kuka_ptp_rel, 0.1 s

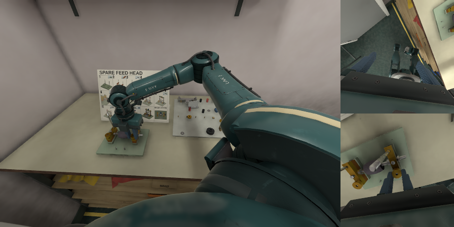R joints 100 38 -110 102 -85 75 114, 454 -152 920, 0 1 -100, -78 -63 0, 23. L joints 136 50 -98 122 129 -98 73, 305 177 1164, 0 0 -100, 0 -100 0, 110. Torso joints 393. Base. Head -42 40. Camera 92 -57 1331, 57 -51 -64, -67 -74 0

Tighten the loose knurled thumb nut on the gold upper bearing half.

R: PTP_REL {A1 -0.17, A2 -0.04, A3 0.14, A4 -0.64, A5 0.52, A6 0.03, A7 11.23}
R: GRIP(0.0)
